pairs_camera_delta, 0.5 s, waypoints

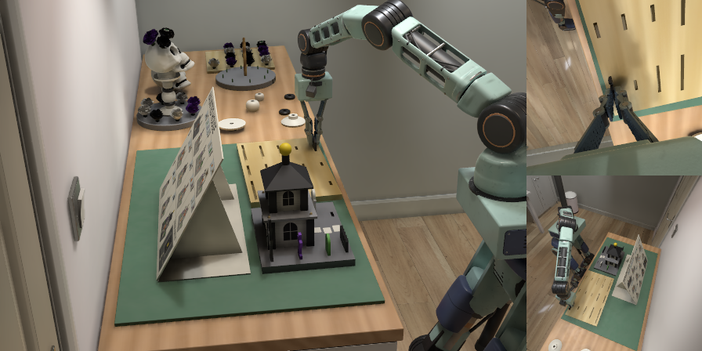R 142 -108 2208, 3 90 44, -99 8 -11, 5. Base. Camera 918, -4 -90 -43

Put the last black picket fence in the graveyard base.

position x=+0 y=-17 z=-12 grip=-5
